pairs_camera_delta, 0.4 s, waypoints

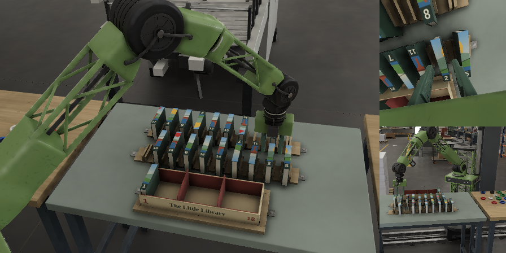R 262 79 1245, 6 79 61, 97 11 -24, 42. Base. Camera 933, -6 -79 -61

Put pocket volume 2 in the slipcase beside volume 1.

position x=+1 y=+16 z=+12 rotation rx=-0.6 ry=+0.5 rz=-0.4 grip=-32 | base forward=+0 left=+0 turn_left=+0.0
